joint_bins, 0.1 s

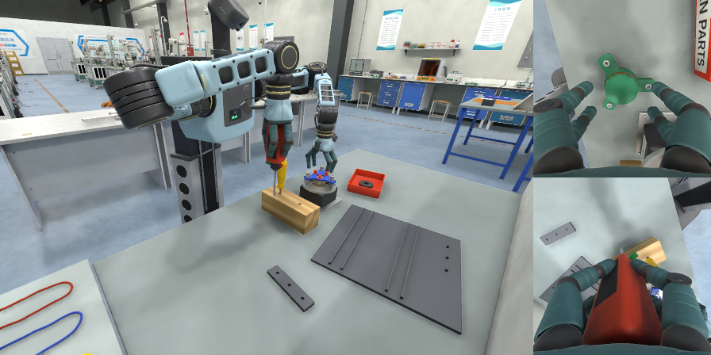R joints 108 65 -85 125 -71 102 112, 369 -223 256, 0 1 -100, -65 76 1, 16, tips 19 -15 129, 19 17 130, -19 19 131, -19 -17 130. L joints 108 43 -123 117 -87 66 48, 409 157 65, 0 0 -100, 93 -36 0, 70, tips 19 43 131, 19 -43 131, -19 -43 131, -19 43 131. Torso joints 668. Base. Camera 610 -782 476, -39 81 -44, 90 44 2

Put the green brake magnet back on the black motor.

128 128 128 128 128 128 128 3 128 128 128 128 128 128 128 128 128 128 128 128 128 128 128 128 128 128 128 160 128 128 128 128 128 128 128 128 128 128 128 128 128 128 128 128
